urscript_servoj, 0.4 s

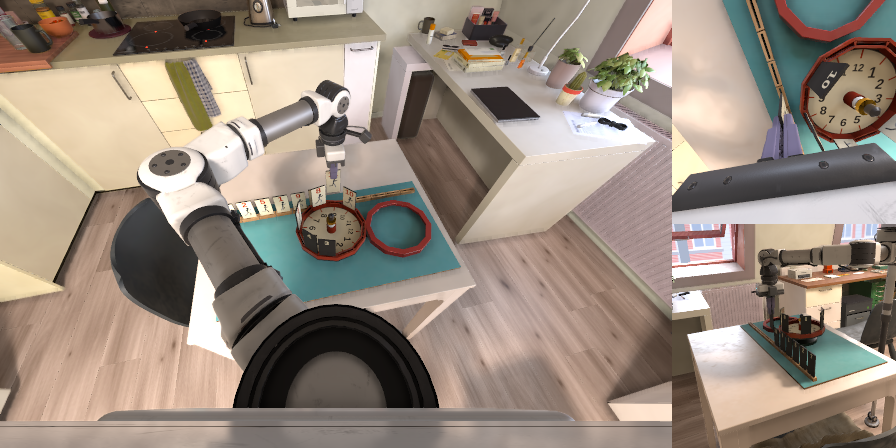R joints -46 95 93 91 85 87 37, 797 8 910, 1 0 -100, -99 -15 -1, 2. Torso joints 638. Base. Head 0 54. Camera 243 0 1420, 59 0 -81, 0 -100 0
servoj([-0.8061, 1.6577, 1.6204, 1.5841, 1.4868, 1.5147, 0.6497])
rq_move(250)
set_torso([0.638])
set_base([0.000, 0.000, 0.0000])
set_head([-0.0001, 0.9455])

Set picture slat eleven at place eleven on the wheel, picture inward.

servoj([-0.8148, 1.7599, 1.4624, 1.7173, 1.3652, 1.6452, 1.1214])
rq_move(254)
